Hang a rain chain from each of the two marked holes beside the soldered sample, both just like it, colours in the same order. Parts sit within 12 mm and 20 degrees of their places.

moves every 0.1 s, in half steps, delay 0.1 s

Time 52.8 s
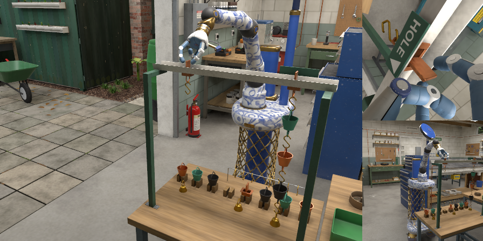C521 R510555556464569437468427439037t500528601i523512646m478513646e587530653

hold
Rt500500501
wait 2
R509478515
R519458533
R534458559
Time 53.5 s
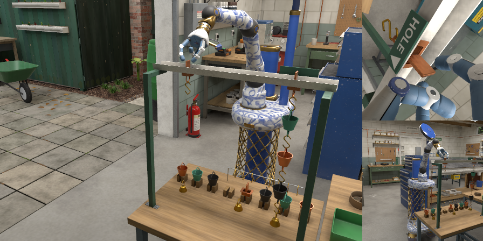C521 R511552558464569437468427439038t500528602i523513646m477513646e587529654

R546474577
R557502583
R561534572
R557566544
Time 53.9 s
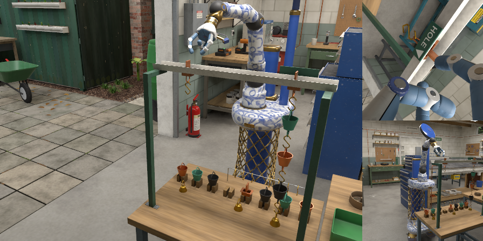C521 R521550574464568436468427440038t500528602i523513646m477513646e597522669

R551588512
R543598490502502498500
R537600479
R536602475
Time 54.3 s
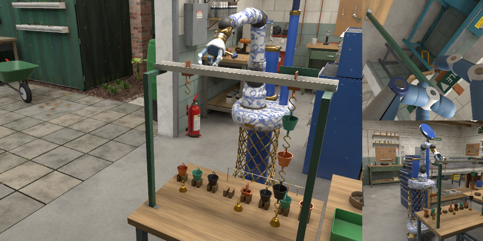C521 R532569576464568437467427440038t500528602i523513646m477513646e604519680

R536602475
R534602475
R536598475500502500500
R537598479
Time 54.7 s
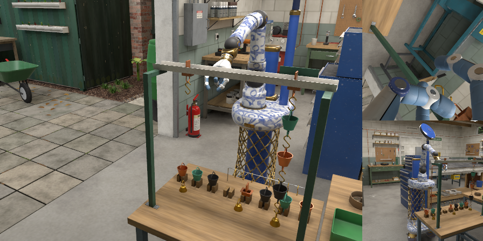C521 R539591571464569437467427440038t500528602i523513646m477513646e603520675

R541600482
R542600486
R545600489498500500500
R549596492
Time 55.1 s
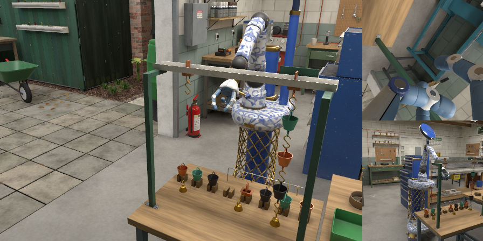C521 R548613567463568437466427440038t500528602i523513646m477513646e603522665

R550596496498500500500
R553596502e516526438
R554594506498500500500
R557594509
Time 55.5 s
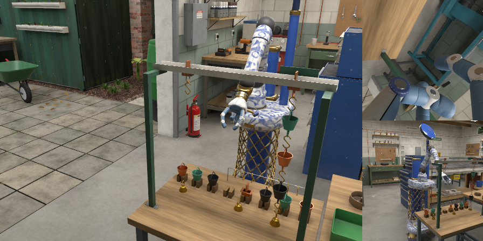C521 R559634566463567436466426442038t500528602i523513646m477513646e607527651

R557592511498500500500
R557592511
R559592511498498500500
R559592511
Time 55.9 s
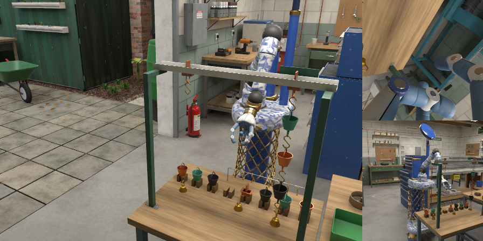C521 R571654569462566435467425443038t500528602i523513646m477513646e613536636

R557594511498500500500
R555594510498500500500
R551596508e547592440
R539600503498500500500e540598443
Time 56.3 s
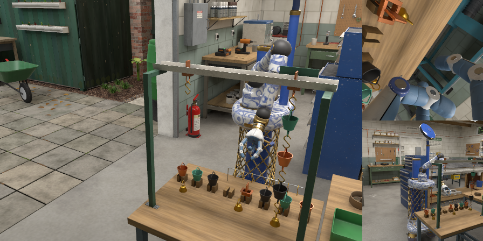C521 R584674571462565434468424443038t500528602i523513646m477513646e621552621

R524598497
R509580494
R499556496
R498528498
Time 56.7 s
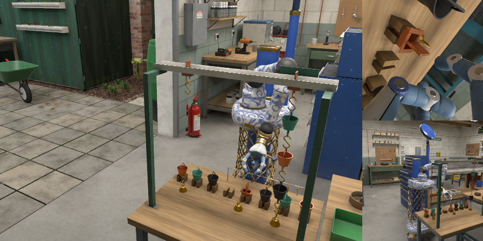C521 R588693570462564434468424444038t500528602i523513646m477513646e627572611

R500508498
hold
hold
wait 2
R491510483
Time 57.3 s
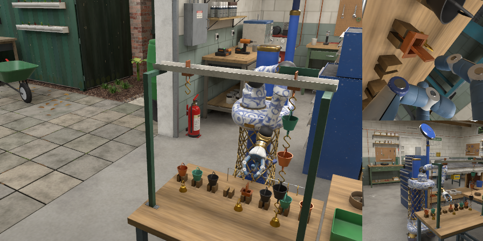C521 R588696570462565434468424444038t500528602i523513646m477513646e626576609

R483520467
R480526461
R481528465
R485526474
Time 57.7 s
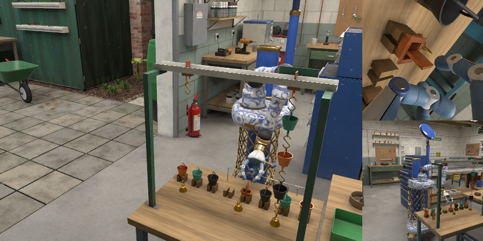C521 R585699564462565434468424444038t500528602i523513646m477513646e624579607

R491520483
R497512493
hold
hold
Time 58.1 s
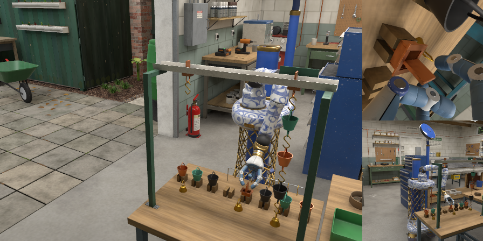C521 R583704560462565434468424444038t500528602i523513646m477513646e622584606

hold
Ri490495501m510494501
hold
Ri489494500m511494499
Ri487493496m513493496
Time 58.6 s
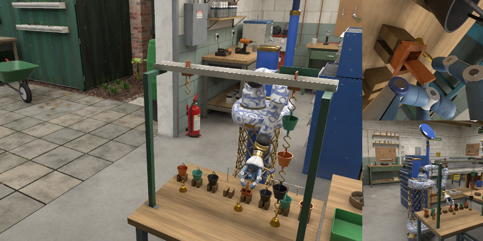C521 R583704560462565434468424444029t500528602i517510647m483509648e622584606

Ri489494497
Rm507496498
Ri489495496m511495496
Ri485493493m515493493
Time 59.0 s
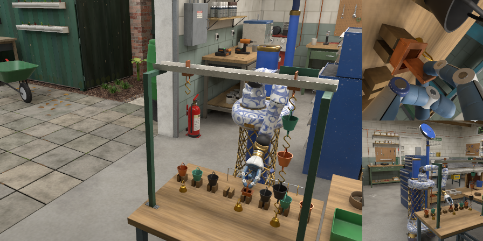C521 R583704560462564434468424444016t500528602i509504647m491504646e622584606

Ri482492490m517493491
Rt500500499i480492487m519493489
Ri479493487m521494487
Ri479495487m522496487
R500498502
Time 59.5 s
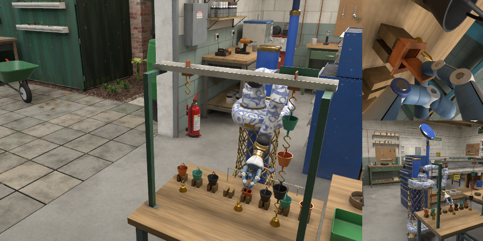C521 R583703560462564434468423444014t500528601i508502646m492502646e622584606

R500470502
R500440502500498500500
R508430509500488502500
R515436513498476502500
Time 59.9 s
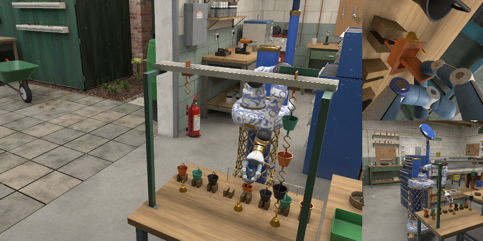C521 R583695560463564433469424444014t500528601i508501646m492502646e622578608

R517450515496468503500
R520462517496464503500
R522468518498462502500
R522468518498462502500
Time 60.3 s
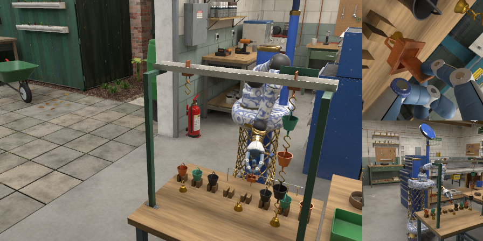C521 R588685563479563425485422439014t500528601i508501646m492502646e618567611

R521468516496462503500e483480509
R522470518496464503500
R524474518496464503500
R522478520498462502500
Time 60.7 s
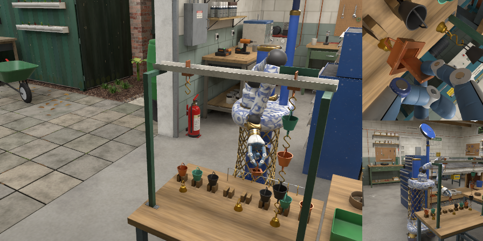C521 R593678567499561421504421439014t500528601i508501646m492502646e614562614

R523482522499462504500
R527486523497464505500
R529492525497464505500
R527496525499464506500
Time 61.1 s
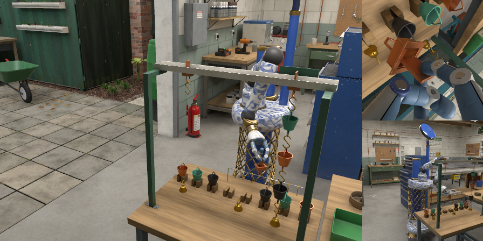C521 R600675572518560422522420444014t500528601i508501646m492502646e610559615

R527498525499464506500
R529498525497464507500e501506496
R531498524497462507500e506506497
R531498524499464506500e504502499
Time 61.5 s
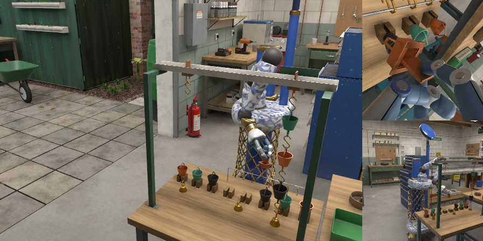C521 R606674578535560428541421454014t500528601i508501646m492502646e610560615

R529498525499464506500e504500499
R529496525497464507500e506500499
R531498524497464507500e508500500
R529502525499464506500e510502500
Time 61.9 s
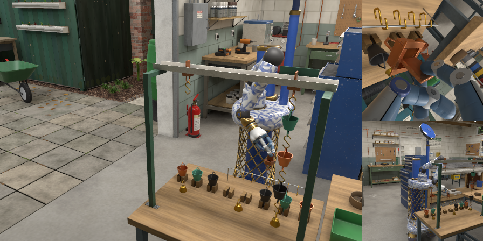C521 R614674584550561439556423468014t500528601i508501646m492502646e611560615

R524526520499468504500
R519550515499476504500
R512556508500486502500
R504548501
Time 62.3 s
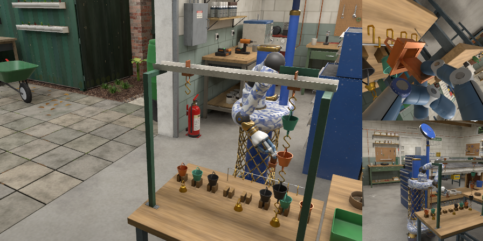C521 R619681588559563450564425482014t500528601i508501646m492502646e612565612

R498528500
hold
hold
hold
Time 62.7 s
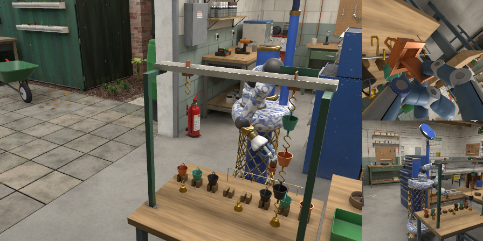C521 R619686588560563451564425482014t500528601i508501646m492502646e611572609

R496506489
R493512477500500498500e499518494
R489512474e497518493
R487506476e495508497
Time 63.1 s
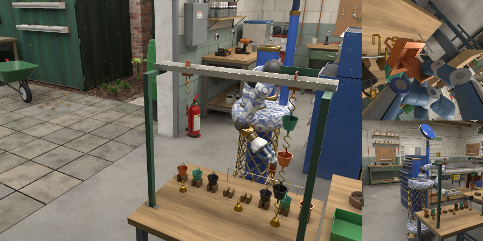C521 R618688585561562451563424482014t500528601i508501646m492502646e611574608

R488502482500502500500e496504499
R491496485
R494486491
R497476496
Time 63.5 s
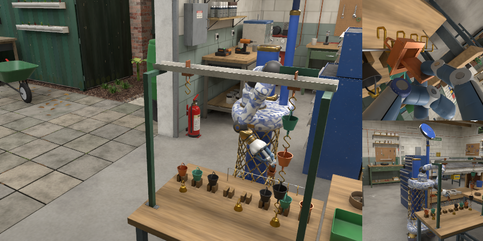C521 R616688581560562450563424482014t500528601i508501646m492502646e610575608

R498472498
R497470496
R494472489
R491474483
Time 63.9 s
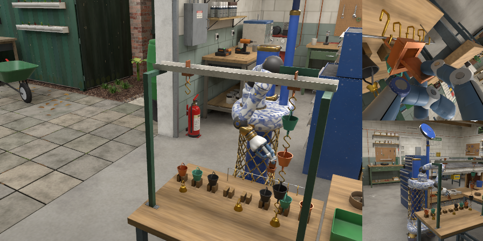C521 R615682580560562450563424482014t500528601i508501646m492502646e610569610

R488472480
R488464478
R484444481500504498500e505456524
R480428483500510498500e507444533
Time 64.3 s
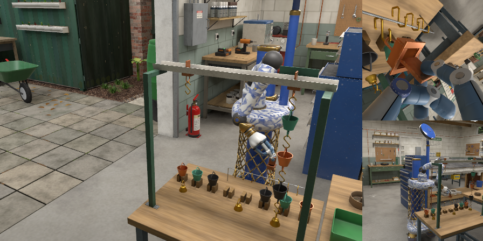C521 R613675576560562450563424481013t500528601i508501646m492502646e609564612

R471440485499520496500
R460462483499532494500
R454476483499538494500
R458482486499536494500
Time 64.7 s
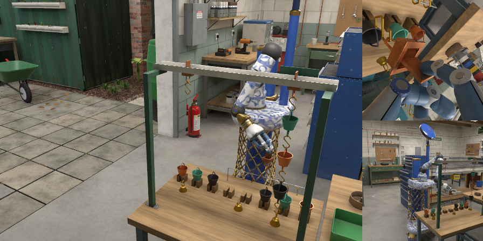C521 R605664572552560440556422471014t500528601i508501646m492502646e609554618

R474490493499522496500
hold
hold
hold
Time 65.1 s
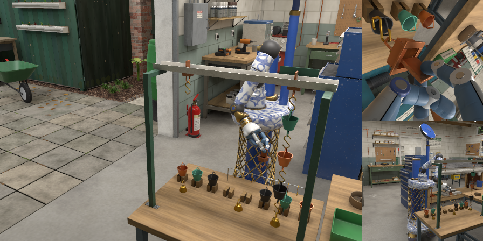C521 R600662570545559433550421464014t500528601i508501646m492502646e607552620

hold
R482492493502516498500
R462484485501532494500e502488510
R454480484499538494500e502486510
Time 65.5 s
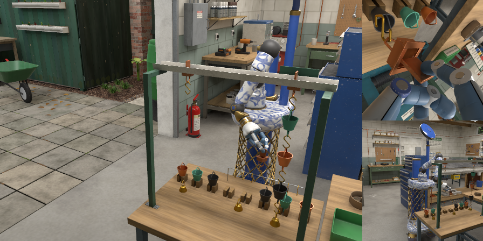C521 R598661569540559430546421460014t500528601i508501646m492502646e607552621

R456480484499538494500e502484512
R456482484501538494500
R456482484501538494500
R456480484499538494500
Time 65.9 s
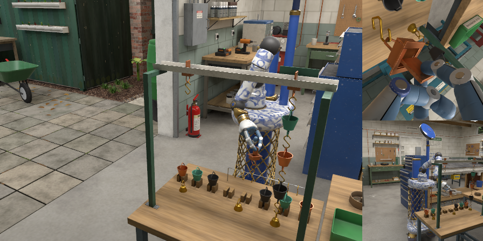C521 R587657565522557421528419449014t500528601i508501646m492502646e608549623

R456480482499538494500
R456480482501538494500
R456480482501538496500
R456480482499540496500
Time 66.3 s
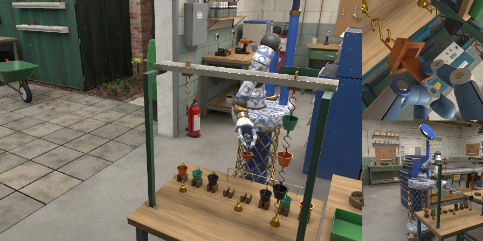C521 R577653561503557418509418443013t500528601i508501646m492502646e608545626

R458480484499540494500e522490510
R456470482499538494500e521486516
R458456482499536494500
R462430481499530496500
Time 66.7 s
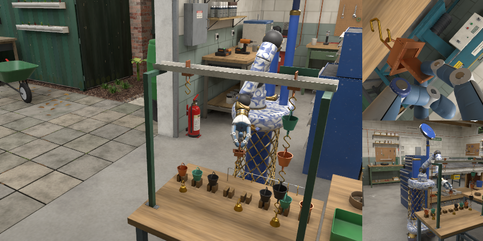C521 R567647557482557420489418444014t500528601i508501646m492502646e612542629

R472406483500522498500
R483392487498514500500
R492388491
R496388491498502500500
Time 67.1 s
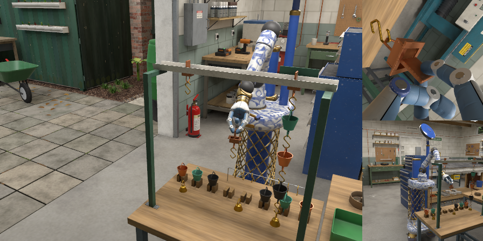C521 R562627554472557423480418447013t500528601i508501646m492502646e612532642

R494388491496500501500
R496390491
R497394493
R497422494498500500500
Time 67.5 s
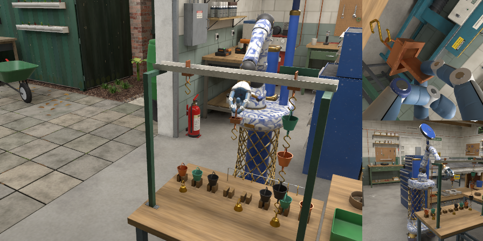C521 R561603552472556422480417448014t500528601i508501646m492502646e608524660

R497450496
R499464496498500500500
R497468496
R497466496e477496519
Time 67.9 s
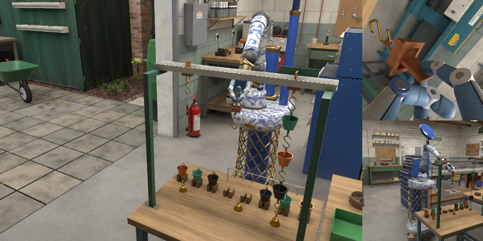C521 R561592552471554421480416449014t500528601i508501646m492502646e604521668

R497464496498498500500e476496521
R498450498e484498523
R501422494498500500500e495498525
R500398492496502501500
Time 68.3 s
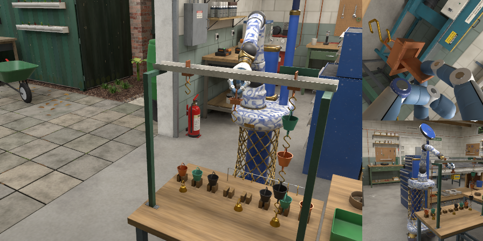C521 R560582551470554421481416450013t500528601i508501646m492502646e601521673

R500388492496502501500
R503388493496504501500
R501388494496506501500
R499390496494510501500
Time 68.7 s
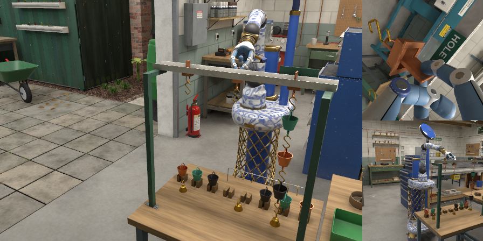C521 R560558549468552421480414452014t500528601i508501646m492502646e603520677

R499390496494512503500
R501390494494512503500
R498392488494512503500
R493406475494512503500
